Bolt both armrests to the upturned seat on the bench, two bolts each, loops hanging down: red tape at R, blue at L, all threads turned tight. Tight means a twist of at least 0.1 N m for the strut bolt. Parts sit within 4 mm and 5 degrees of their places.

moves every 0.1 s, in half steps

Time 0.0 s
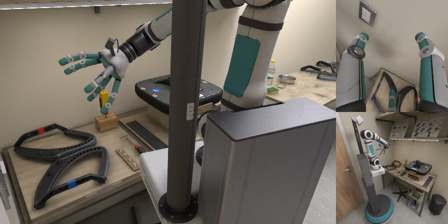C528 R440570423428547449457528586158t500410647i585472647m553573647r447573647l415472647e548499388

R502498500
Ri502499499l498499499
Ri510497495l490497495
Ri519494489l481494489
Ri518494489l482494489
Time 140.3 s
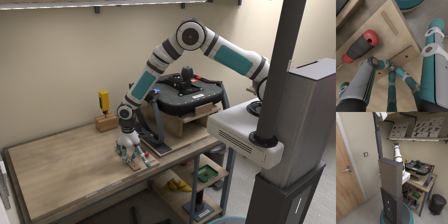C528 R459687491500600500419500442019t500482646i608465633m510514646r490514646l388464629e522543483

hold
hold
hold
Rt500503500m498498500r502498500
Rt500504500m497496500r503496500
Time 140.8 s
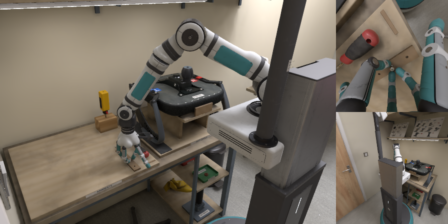C528 R459687491500600500419500442017t500483646i608465633m510514646r490513647l388464629e521544483

Rt500505500
Rt500501500m500499500r500499500
Rt500504498i503499498m498497498r502497498l503501502
Rt500501500i504498496m499499500r501499500l499500500
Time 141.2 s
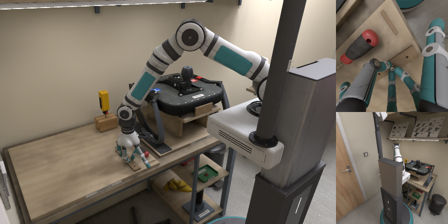C528 R459687491500600500419500442010t500487646i609465632m508511646r492510646l389464631e521544483

Rt500501499m499499499r501499499
Rt500503499i499500500m498498499r502498499l503501502
Ri495502505l506502505
Ri494502505
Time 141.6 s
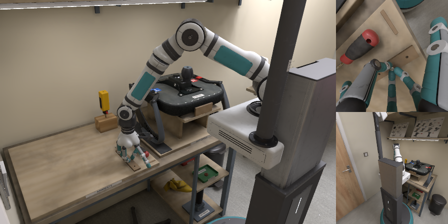C528 R459687491500600500419500442008t500488646i609464633m507510646r493510646l392465633e521544483

Ri494502505m498498499r502498499l505501504
R502494498i494502504l505501504
R502490498i494502504m498497499l505501504
R502480500i494502504l505502504
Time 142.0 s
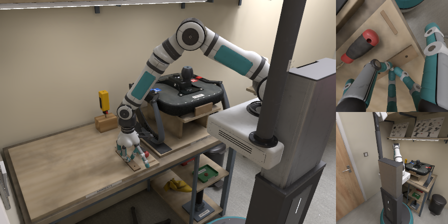C528 R459686491500600500419500442008t500488646i602467638m507510646r493509646l397466637e522543483

R504468501r502497498l506502504
R504448501
R504424503
R503398505
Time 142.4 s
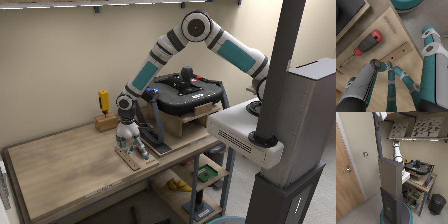C528 R459676491500600500419500442008t500488646i599468640m507510646r493509646l402468640e526536483

R507380507
R508368510
R510364512
R512366519
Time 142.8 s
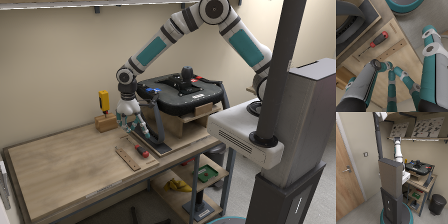C528 R461644494499600500419500441008t500488646i599468640m507510646r493509646l402468640e539521482

R521372529
R532378543
R544388556
R553400570t500503498i499501501m498497498r502498499
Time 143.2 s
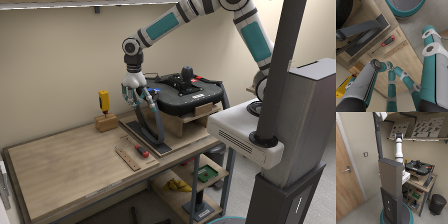C528 R468619504499600500419500442008t500488646i599468640m507510646r493509646l402468640e555510483

R561412582
R568424589
R571436592
R575444595
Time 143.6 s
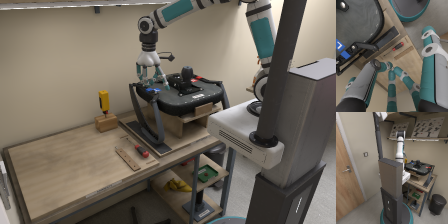C528 R483604524499600500419499442007t500488645i598469641m507509646r493509646l402468640e569504485

R580452596
R584456597
R587460595
R591466594
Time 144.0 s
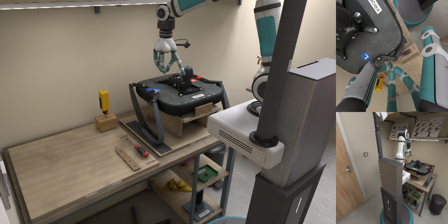C528 R501595544499600500419499442007t500488645i598469641m507509646r493509646l402468640e579501487

R595474593
R598480591
R602486588
R605490587
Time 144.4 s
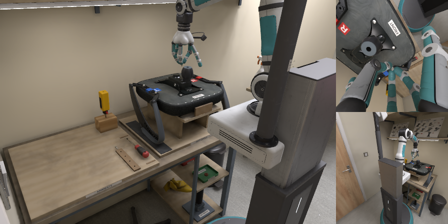C528 R522591564499600500419499442007t500488645i598469641m507509646r493509646l402468640e585500488

R605496585
R602502588
R600508592
R593516596
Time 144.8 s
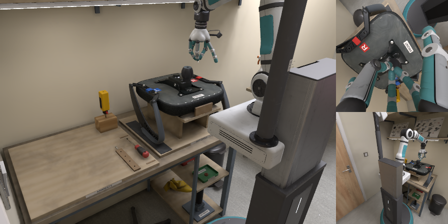C528 R544592583499600500419499442007t500488645i598469641m507509646r493509646l402468640e588501494

R584528601
R567546601
R549564602
R531576590
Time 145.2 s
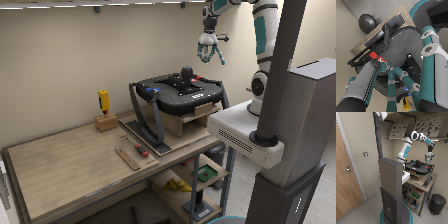C528 R558603605500600500419500441007t500488645i598469641m507509646r493509646l402468640e587507510

R517580569
R508574542
R501560523
R498544512
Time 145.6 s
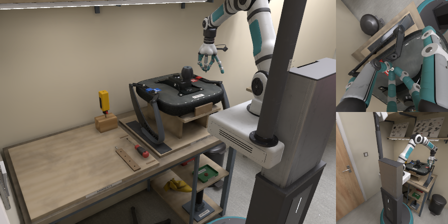C528 R559616613500600500419500441007t500488645i598469641m507509646r493509646l402468640e585514523

R497528505
R498516502
Rt500502500m497497498
R500500498
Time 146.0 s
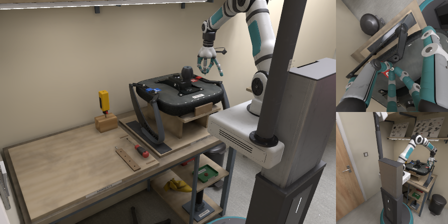C528 R559621614500600500419500442008t500488646i598469641m507509646r493509646l402468640e584516525

hold
Rt500504498
hold
hold
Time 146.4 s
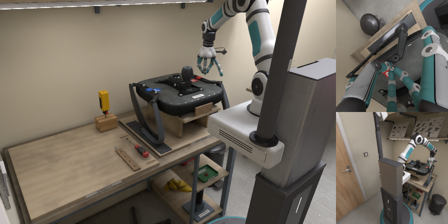C528 R559621614500600500419500442007t500488646i598469641m507509646r493509646l402468640e584516525

hold
hold
hold
R500498498
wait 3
R506504491
R511510484498498500500
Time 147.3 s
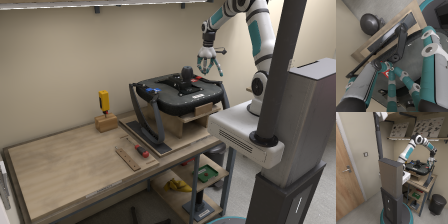C528 R559621614500600500419500442007t500488646i598469641m507509646r493509646l402468640e584516524

R511516484
R509518487500500500500
R506518493
R503516496
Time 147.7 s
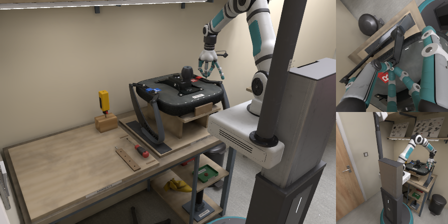C528 R560625611500600500419500441007t500488646i598469641m507509646r493509646l402468640e584515524

R502514498
R502512498
R500510498
R500508500m498497498r501497499
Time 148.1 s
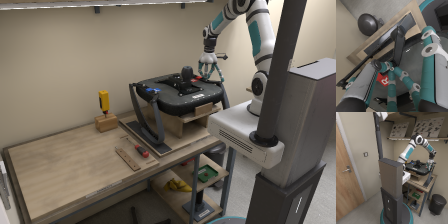C528 R561628611500600500419500441007t500488646i598469641m507509646r493509646l402468640e584516525

R500508500
R502506498
hold
hold
